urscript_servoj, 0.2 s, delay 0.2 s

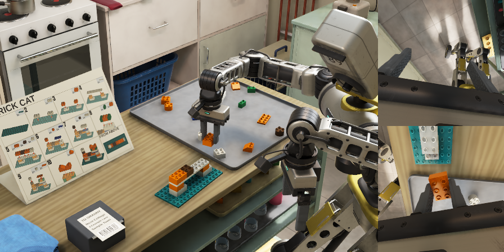R joints 85 47 -75 106 -90 103 0, 430 -199 100, -1 -1 -100, 85 -53 0, 30. L joints 5 121 19 106 127 -101 23, 319 377 283, 0 0 -100, 0 -100 0, 110. Torso joints 309. Base. Camera 631 1316 1081, -7 -85 -52, -100 9 0
servoj([1.4818, 0.8201, -1.3044, 1.8453, -1.5718, 1.7910, -0.0004]) # right
rq_move(185) # right
servoj([0.0847, 2.1125, 0.3238, 1.8456, 2.2159, -1.7714, 0.4098]) # left
rq_move(0) # left
set_torso([0.309])
set_base([0.000, 0.000, 0.0000])

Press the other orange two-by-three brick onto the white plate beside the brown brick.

servoj([1.5654, 0.5447, -1.3916, 1.5782, -1.5782, 1.7550, 0.1866]) # right
rq_move(254) # right
servoj([0.0867, 2.1124, 0.3196, 1.8491, 2.2159, -1.7678, 0.4103]) # left
set_torso([0.310])
set_base([0.000, 0.000, 0.0003])
